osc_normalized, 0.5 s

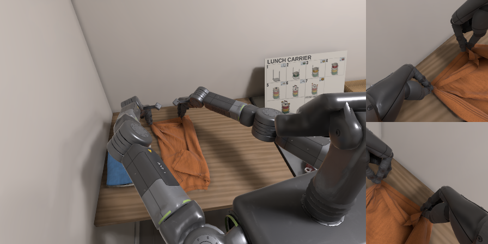R 734 78 33, 7 18 -98, 99 10 9, 0, tips 14 40 125, 24 47 125, 2 48 125, -10 43 56, -22 42 51. L 734 245 31, -2 -7 -100, -95 30 0, 0, tips 13 -44 124, 23 -46 124, 9 -54 128, -10 -43 56, -22 -42 51. Base. Camera -56 278 764, 70 -18 -69, -29 -96 -4

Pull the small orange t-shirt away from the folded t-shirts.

[0.003, 0.033, -0.011, 0.000, 0.000, 0.000, 1.00, 0.000, 0.000, 0.000, 0.000, 0.000, 0.000, 0.000, 0.000, 0.000, 0.000, 0.000, 0.000, 0.000, 0.000, 0.000, 0.000, 0.000, 0.000, 0.000, 0.000, 0.000, 1.00, 0.000, 0.000, 0.000, 0.000, 0.000, 0.000, 0.000, 0.000, 0.000, 0.000, 0.000, 0.000, 0.000, 0.000, 0.000, 0.000, 0.000, 0.000]
